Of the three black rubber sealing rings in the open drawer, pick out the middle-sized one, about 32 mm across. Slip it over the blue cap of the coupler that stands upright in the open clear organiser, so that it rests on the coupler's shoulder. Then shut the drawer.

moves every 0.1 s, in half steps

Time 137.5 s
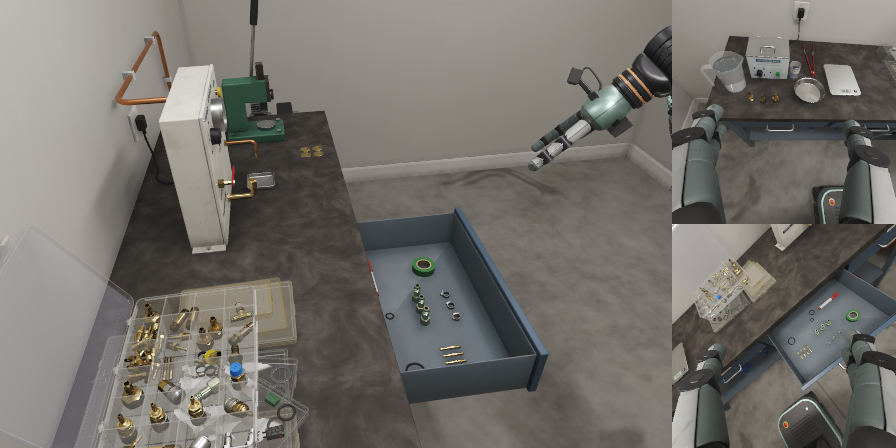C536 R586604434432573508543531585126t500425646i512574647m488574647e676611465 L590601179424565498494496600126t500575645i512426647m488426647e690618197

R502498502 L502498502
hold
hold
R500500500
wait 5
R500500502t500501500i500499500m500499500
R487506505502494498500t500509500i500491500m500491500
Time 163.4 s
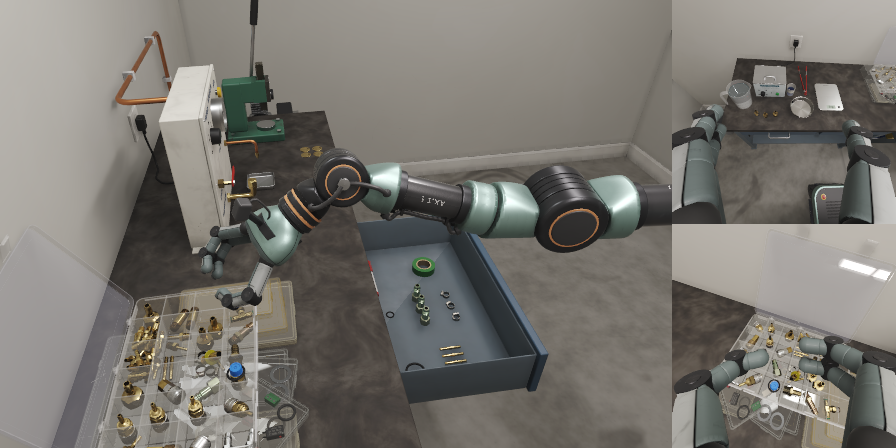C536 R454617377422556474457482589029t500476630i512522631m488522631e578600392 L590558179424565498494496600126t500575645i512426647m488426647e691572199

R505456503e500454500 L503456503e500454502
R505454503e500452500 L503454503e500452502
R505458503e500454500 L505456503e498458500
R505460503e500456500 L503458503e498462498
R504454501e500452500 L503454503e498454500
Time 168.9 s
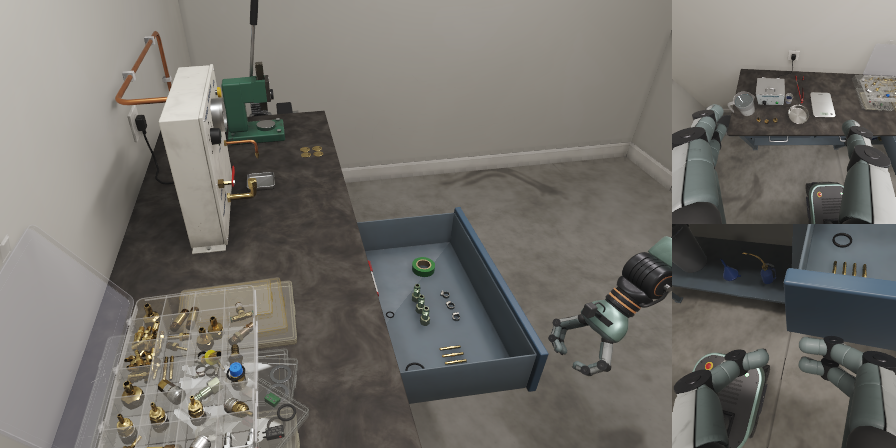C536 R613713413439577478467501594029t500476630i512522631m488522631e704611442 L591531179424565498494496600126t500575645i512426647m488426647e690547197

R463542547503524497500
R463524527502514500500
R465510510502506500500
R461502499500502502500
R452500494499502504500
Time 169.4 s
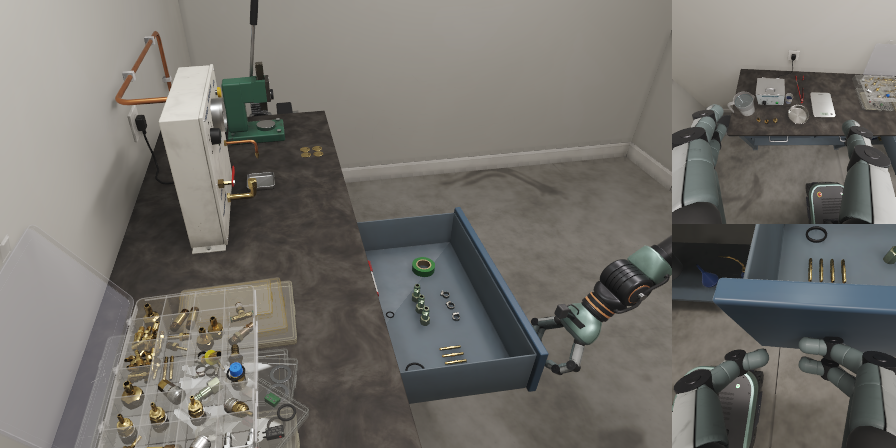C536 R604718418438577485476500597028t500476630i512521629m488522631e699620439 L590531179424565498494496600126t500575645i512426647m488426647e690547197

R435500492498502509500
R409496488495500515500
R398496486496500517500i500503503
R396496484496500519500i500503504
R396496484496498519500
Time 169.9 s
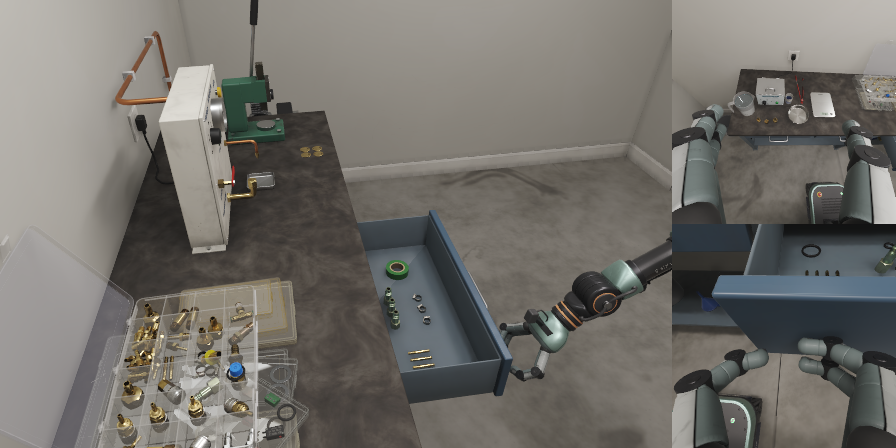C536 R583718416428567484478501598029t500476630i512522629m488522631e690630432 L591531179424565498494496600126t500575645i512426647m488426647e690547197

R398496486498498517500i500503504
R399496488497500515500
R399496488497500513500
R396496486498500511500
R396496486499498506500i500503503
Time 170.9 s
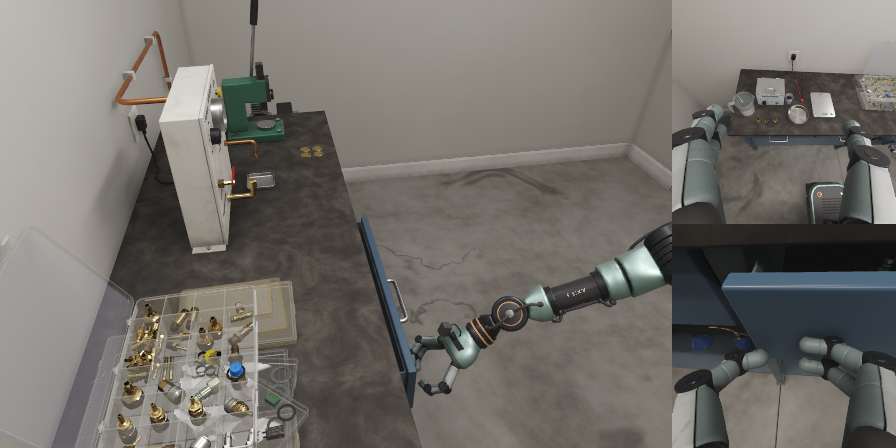C536 R537718410420558482479500598030t500476630i512523631m488522631e652644416 L591531179424565498494496600126t500575645i512426647m488426647e690547197

R422494491
R441496493
R456494494
R466494495
R470494496
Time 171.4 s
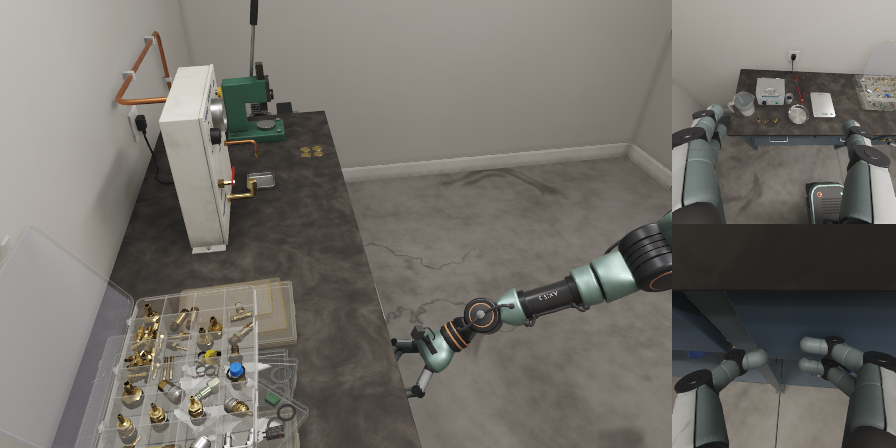C536 R523718408420558482479500598030t500476630i512524631m488522631e637643411 L590531179424565498494496600126t500575645i512426647m488426647e690547197

R477494497i500501501
Ri500500501
hold
hold
hold
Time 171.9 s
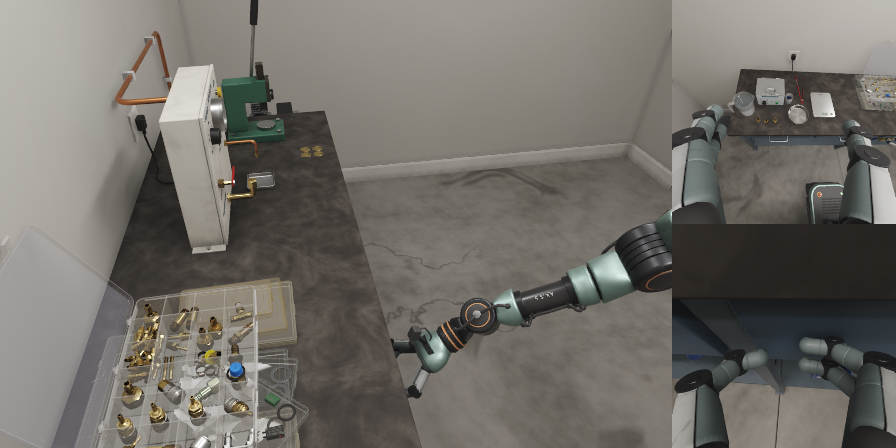C536 R522718409420558483479500598029t500476630i512523630m488522631e635642411 L590531179424565498494496600126t500575645i512426647m488426647e690547197

R506492499t500493500i500508502m500507500
R523490501t500489504i500520510m500515508
R549486509t500485512i500532517m500523516
R571480513t500481514i500519512m500519513
R579474515i500507506m500511507
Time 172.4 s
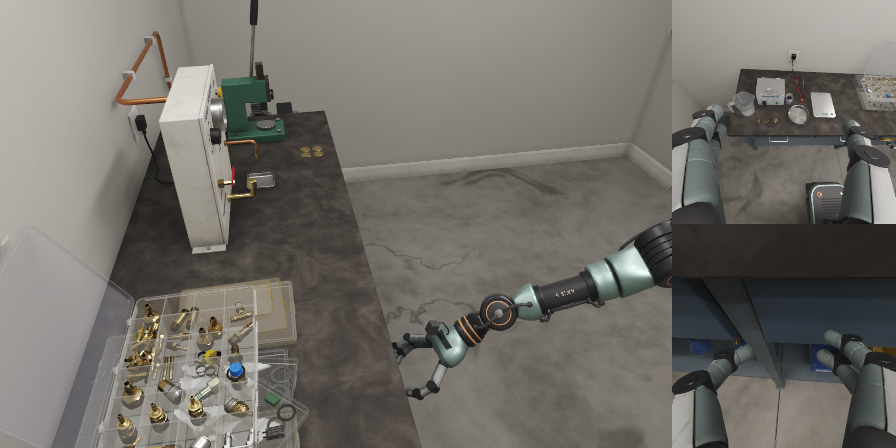C536 R530716409420558482478500598071t500459641i512551646m488544645e647644415 L590532178424565498494496600126t500575645i512426647m488426647e690547197

R571470513t500492505i500497501 L507496505
R553476509
R534484505
R515492503
hold
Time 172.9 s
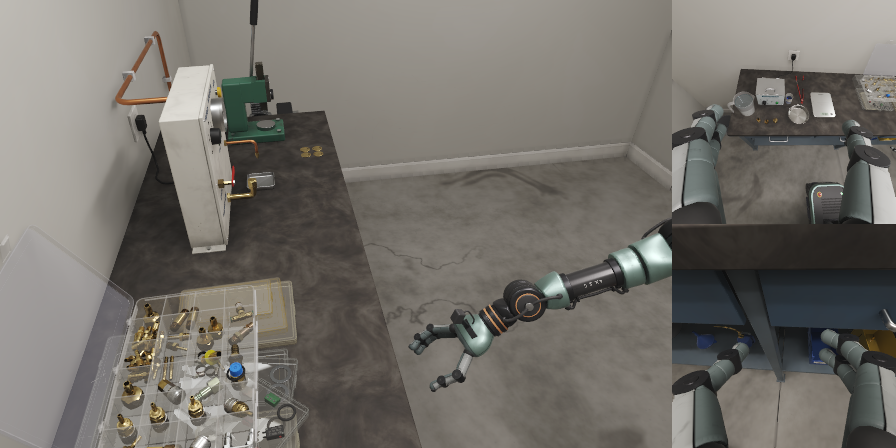C536 R542710411420558482478500598080t500452646i512548647m488548647e661643421 L590532179424565498494496600126t500575645i512426647m488426647e690547197

hold
R502498502t500499500
hold
hold
hold
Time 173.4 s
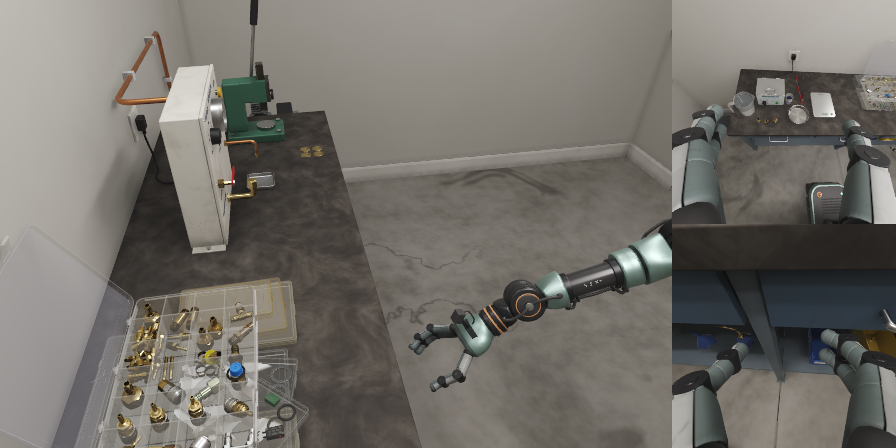C536 R542710411420557482478500598080t500451646i512548647m488548647e661643421 L590531179424565498494496600126t500575645i512426647m488426647e690547197

hold
hold
hold
hold
hold
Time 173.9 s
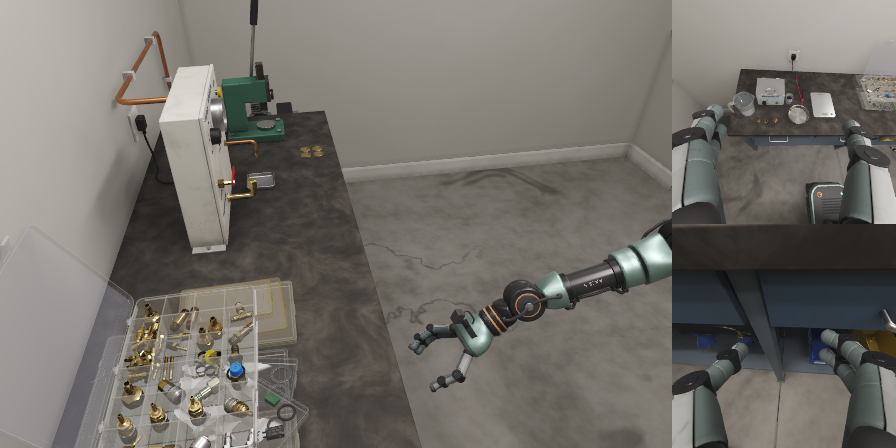C536 R542710411420557482478500598080t500451646i512548647m488548647e661643421 L590531179424565498494496600126t500575645i512426647m488426647e690547197

done
